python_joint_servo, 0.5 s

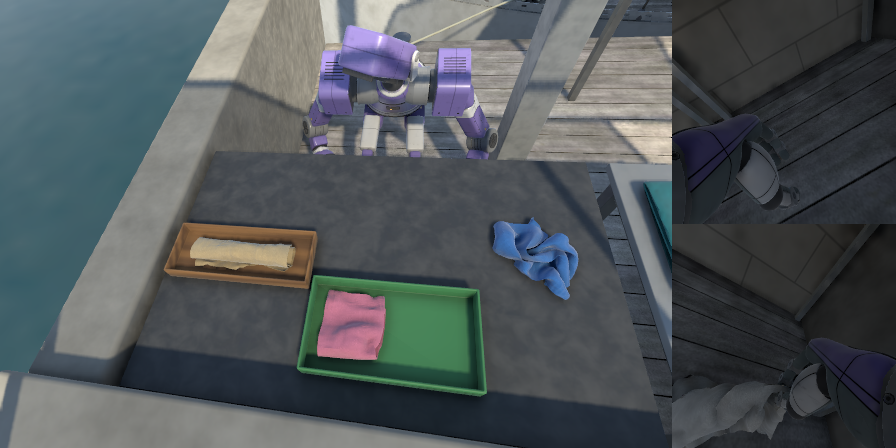R joints 23 28 -23 94 -27 -40 73, 389 -257 231, 3 -1 -100, 94 -33 4, 0, tips 17 44 122, 21 57 125, 5 55 125, -13 51 121. L joints 34 33 -22 95 17 -40 30, 452 222 268, -9 -13 -99, -100 0 9, 39, tips 15 -20 124, 21 -74 125, 4 -74 125, -13 -74 122. Torso joints 96. Base. Camera 1181 40 1647, -51 -16 -85, -14 98 -11
right.servo_j([0.395, 0.493, -0.404, 1.641, -0.467, -0.705, 1.274])
right.gripper.move(0.000)
right.move_thumb(0.017, 0.044, 0.122)
right.move_index(0.021, 0.057, 0.125)
right.move_middle(0.005, 0.055, 0.125)
right.move_ring(-0.013, 0.051, 0.121)
left.servo_j([0.592, 0.575, -0.386, 1.657, 0.297, -0.692, 0.531])
left.gripper.move(0.039)
left.move_thumb(0.015, -0.020, 0.124)
left.move_index(0.021, -0.074, 0.125)
left.move_middle(0.004, -0.074, 0.125)
left.move_ring(-0.013, -0.074, 0.122)
torso.move(0.096)
base.move(0.000, 0.000, 0.000)

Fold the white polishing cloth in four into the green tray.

right.servo_j([0.391, 0.476, -0.388, 1.628, -0.459, -0.695, 1.248])
right.move_thumb(0.019, 0.067, 0.110)
right.move_index(0.020, 0.040, 0.118)
right.move_middle(0.005, 0.047, 0.121)
left.servo_j([0.595, 0.567, -0.386, 1.639, 0.305, -0.691, 0.518])
torso.move(0.109)
